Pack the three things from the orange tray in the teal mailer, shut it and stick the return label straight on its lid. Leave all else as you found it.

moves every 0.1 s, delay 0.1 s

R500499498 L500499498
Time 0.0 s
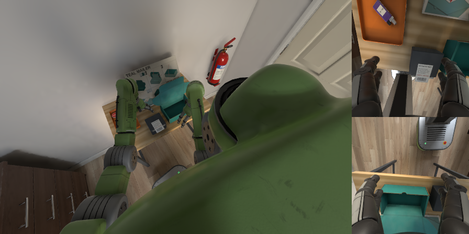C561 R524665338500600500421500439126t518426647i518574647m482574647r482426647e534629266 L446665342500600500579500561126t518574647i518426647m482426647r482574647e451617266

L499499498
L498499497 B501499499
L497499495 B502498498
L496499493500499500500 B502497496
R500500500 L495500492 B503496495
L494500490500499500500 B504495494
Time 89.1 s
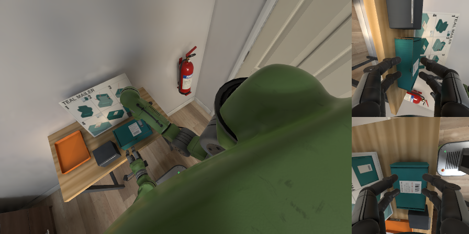C561 R448664335492599511556514418051t519467647i518533646m482533647r482467647e512627286 L436684288447535577480406529040t519528646i518472647m482472647r482528647e438636175

hold
hold
hold
hold
hold
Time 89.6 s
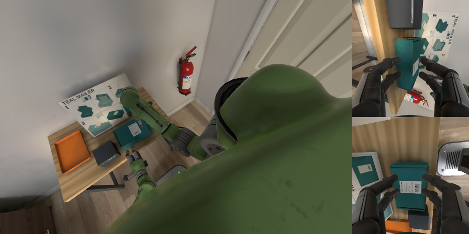C561 R448664335492599511556514418051t519467647i518533646m482533647r482467647e512627286 L436684288447535577480406529040t519528646i518472647m482472647r482528647e438636175

done
